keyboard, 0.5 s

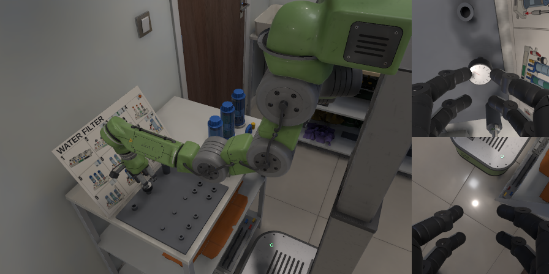R 366 916 1106, 2 97 -26, -100 0 -7, 38, tips 18 -27 147, 18 27 146, -18 27 147, -18 -27 147. L -261 828 728, 13 98 13, -71 0 70, 20, tips 18 18 146, 18 -18 147, -18 -18 146, -18 18 147. Base. Camera 912, -4 66 75, 100 5 0

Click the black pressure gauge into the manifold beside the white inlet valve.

L> d1 f23 s1 z18 thumb 0 9 0 index 0 -9 0 middle 0 -9 0 ring 0 9 0
